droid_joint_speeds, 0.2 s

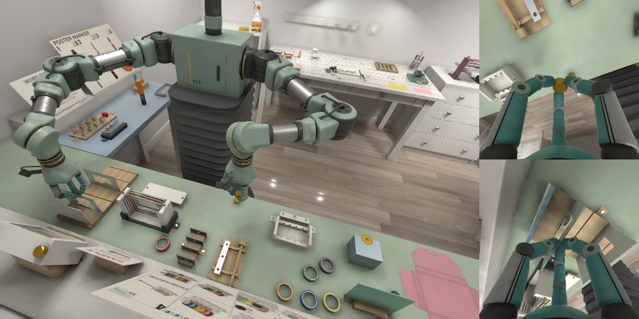R joints 87 34 -101 68 -116 93 6, 607 -269 105, 0 0 -100, -100 -1 0, 0, tips 0 -9 146, 6 4 145, -4 4 146. L joints 84 52 -90 114 -129 106 -55, 449 255 144, 1 0 -100, 11 -99 0, 20, tips 0 19 146, 15 -8 147, -15 -10 145. Torso joints 417. Base. Camera 911 360 742, -71 -17 -68, -29 95 6

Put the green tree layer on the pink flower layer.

[0.26, 0.04, -0.03, 0.10, 0.04, 0.24, -0.07, 0.80, 0.000, 0.017, -0.013, -0.018, -0.011, -0.022, 0.020, -0.011, -0.024, 0.00, 0.00, 0.00, 0.01, 0.00, 0.00, 0.00, 0.96, 0.000, 0.000, 0.000, 0.000, 0.000, 0.000, 0.000, 0.000, 0.000, 0.000, 0.000, 0.000, 0.00]
